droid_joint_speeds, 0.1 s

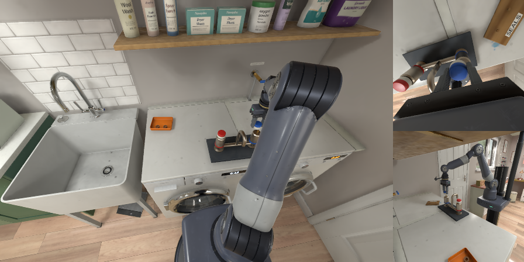R joints 31 38 75 0 67 -29, 487 -257 180, 0 0 -100, -4 -100 0, 40. Torso joints 548. Camera 18 140 722, 66 -11 -75, -17 -99 0

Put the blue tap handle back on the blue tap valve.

[0.05, 0.03, 0.06, 0.00, -0.09, -0.05, 0.73, 0.000]
